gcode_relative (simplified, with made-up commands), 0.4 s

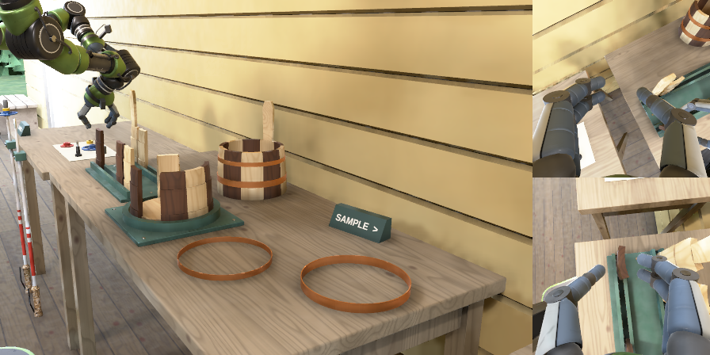R 526 99 168, 20 54 -82, 96 -28 5, 44, tips 0 -31 145, 12 30 147, -12 30 146. L 671 184 330, 61 -37 -70, -67 -71 -21, 43, tips 0 31 146, 12 -30 147, -12 -30 147. Base. Camera -347 -1508 481, 69 67 -27, 70 -72 0

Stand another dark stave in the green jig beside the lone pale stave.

T1 G91 G1 X3.9 Y9.0 Z-30.7 A0.0 B0.0 C0.6 S35.5
T1 M100 (thumb) 0.0 4.9 0.0
T1 M100 (index) 0.0 -5.1 0.0
T1 M100 (middle) 0.0 -4.2 0.3
T2 G91 G1 X-0.2 Y-0.3 Z0.2 A0.0 B0.0 C0.0 S43.6
